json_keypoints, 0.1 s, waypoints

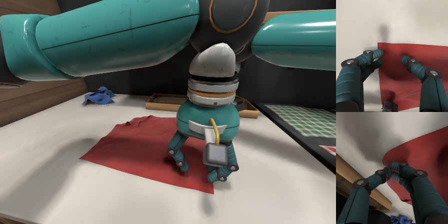R 525 -29 35, 26 17 -95, -90 41 -17, 0, tips 0 -9 146, 12 4 147, -12 4 147. L 352 -18 38, 1 -2 -100, 6 100 -2, 34, tips 0 26 146, 12 -24 147, -12 -25 147. Base. Head 10 28. Camera 198 16 241, 87 15 -47, 17 -98 0
{"right": {"points": [494.3, -49.7, 149.4, 534.1, -32.8, 37.0, 516.2, -24.6, 33.7], "thumb": [0.0, -8.7, 145.6], "index": [11.5, 4.1, 147.0], "middle": [-11.5, 3.9, 147.0]}, "left": {"points": [350.7, -15.1, 157.6, 353.1, 9.2, 37.0, 350.0, -44.7, 38.2], "thumb": [0.0, 26.2, 145.7], "index": [11.5, -24.4, 146.6], "middle": [-11.5, -25.4, 146.6]}, "base": [0.0, 0.0, 0.000], "head": [0.175, 0.490]}

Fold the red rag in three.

{"right": {"points": [494.3, -49.7, 149.4, 534.5, -33.1, 37.0, 515.9, -24.5, 33.6], "thumb": [0.0, 18.2, 130.3], "index": [11.5, -16.6, 135.7], "middle": [-11.5, -17.2, 135.0]}, "left": {"points": [349.3, -14.3, 142.4, 351.7, 10.2, 21.9, 348.5, -44.2, 23.1], "thumb": [0.0, 26.1, 145.6], "index": [11.5, -24.8, 146.7], "middle": [-11.5, -25.9, 146.1]}, "base": [0.0, -0.1, 0.001], "head": [0.176, 0.488]}
